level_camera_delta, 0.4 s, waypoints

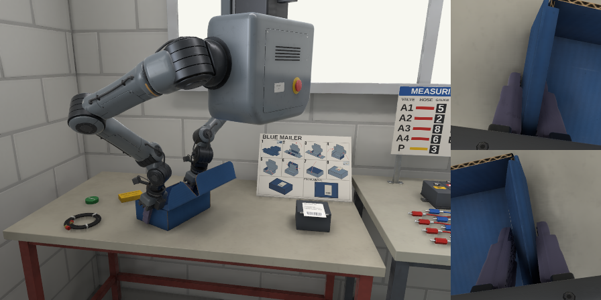R -153 560 1355, -30 93 21, 58 1 81, 25. L -293 578 1160, -29 93 21, 58 -1 82, 14. Base. Camera 599, 0 26 97, 100 0 0

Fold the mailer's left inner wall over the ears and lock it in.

R501507508505501505476 L504519492504504507497
